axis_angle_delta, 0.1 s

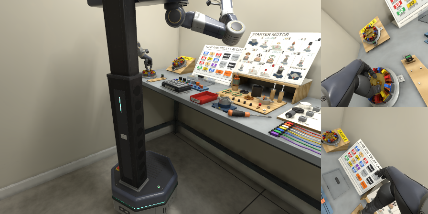R 463 -373 1237, 0 0 -100, 100 0 0, 96, tips 15 -12 123, 21 106 124, 4 106 125, -13 107 122, -28 104 102. L 466 228 939, 7 -2 -100, -98 20 -7, 11, tips 15 -29 125, 15 -65 126, 6 -44 75, -10 -40 66, -21 -39 59. Base. Camera -860 -659 1267, 79 46 -40, 50 -87 -1

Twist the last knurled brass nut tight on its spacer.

right position: -0.1 0.0 0.0
left position: 0.0 0.0 -0.4; gripper: 0.9; thumb: 0.0 -0.2 0.0; index: 0.0 0.2 0.0; middle: 0.0 0.1 0.0; ring: 0.0 0.0 0.0; little: 0.0 0.0 0.0
base: 0.0 0.0 0.0
